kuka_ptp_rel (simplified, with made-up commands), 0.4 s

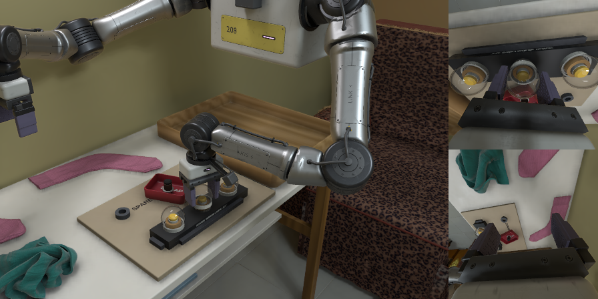R joints 67 25 -52 71 60 -106 34, 645 -214 282, 0 0 -100, 0 -100 0, 94. L joints 36 28 -70 113 44 -98 147, 365 75 78, 0 -1 -100, 96 -29 0, 54. Torso joints 442. Base. Camera 990 679 683, -67 -57 -48, -65 76 1

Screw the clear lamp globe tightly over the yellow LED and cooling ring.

L: PTP_REL {A1 -0.51, A2 -0.08, A3 -0.28, A4 -1.02, A5 -0.69, A6 1.01, A7 -0.53}
L: GRIP(52.1)
